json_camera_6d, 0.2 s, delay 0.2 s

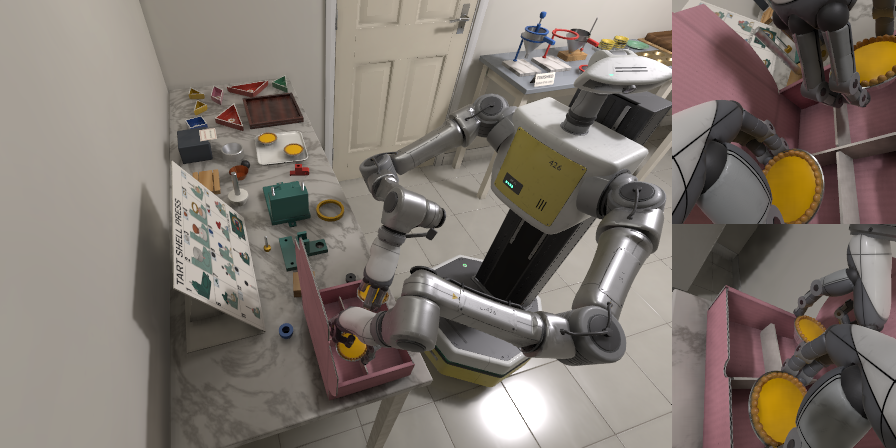R 93 170 916, -19 63 75, -32 68 -66, 60, tips 12 13 134, 26 89 135, 7 89 135, -11 45 66. L 36 268 821, -15 77 63, 73 51 -45, 57, tips 12 -10 134, 26 -83 136, 7 -84 136, -11 -45 66. Base. Camera 1680, 3 -69 -73
{"right": {"position": [0.093, 0.170, 0.916], "rotation": [0.927, 0.368, -0.074, -0.323, 0.680, -0.658], "gripper": 0.060, "thumb": [0.012, 0.013, 0.134], "index": [0.026, 0.089, 0.135], "middle": [0.007, 0.089, 0.135], "ring": [-0.011, 0.045, 0.066]}, "left": {"position": [0.036, 0.268, 0.821], "rotation": [0.666, -0.391, 0.636, 0.732, 0.509, -0.453], "gripper": 0.057, "thumb": [0.012, -0.010, 0.134], "index": [0.026, -0.083, 0.136], "middle": [0.007, -0.084, 0.136], "ring": [-0.011, -0.045, 0.066]}, "base": [0.000, 0.000, 0.000]}

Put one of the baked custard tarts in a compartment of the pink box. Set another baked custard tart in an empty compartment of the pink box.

{"right": {"position": [0.076, 0.197, 0.938], "rotation": [0.927, 0.368, -0.074, -0.322, 0.680, -0.658], "gripper": 0.045, "thumb": [0.010, 0.018, 0.134], "index": [0.025, 0.087, 0.135], "middle": [0.007, 0.088, 0.135], "ring": [-0.011, 0.045, 0.066]}, "left": {"position": [0.019, 0.295, 0.843], "rotation": [0.665, -0.391, 0.636, 0.732, 0.509, -0.453], "gripper": 0.043, "thumb": [0.010, -0.015, 0.134], "index": [0.026, -0.081, 0.136], "middle": [0.007, -0.083, 0.135], "ring": [-0.011, -0.045, 0.066]}, "base": [0.000, 0.000, 0.000]}
